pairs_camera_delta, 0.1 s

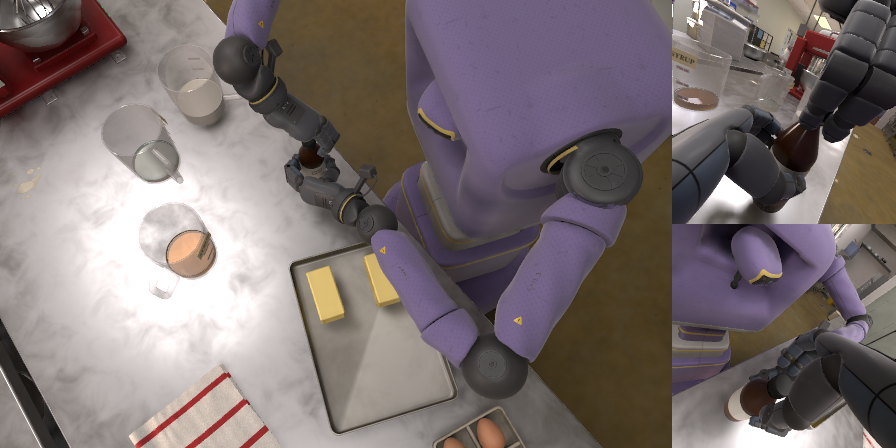R -49 -153 908, 4 35 94, 87 45 -20, 50, tips 17 7 106, 26 73 107, 7 73 107. L -44 -119 976, -9 -68 72, 99 -11 2, 41, tips 18 -14 105, 26 -70 107, 7 -70 107. Camera 966, -2 -35 -94

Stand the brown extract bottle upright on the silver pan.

R: position x=+0 y=-3 z=-5 grip=-1 thumb thumb_x=+0 thumb_y=+1 thumb_z=+0 index index_x=+0 index_y=+0 index_z=+0 middle middle_x=+0 middle_y=+1 middle_z=+0 | L: position x=+0 y=+0 z=-1 grip=-15 thumb thumb_x=+5 thumb_y=-37 thumb_z=-14 index index_x=+0 index_y=+28 index_z=-9 middle middle_x=+0 middle_y=+16 middle_z=-4
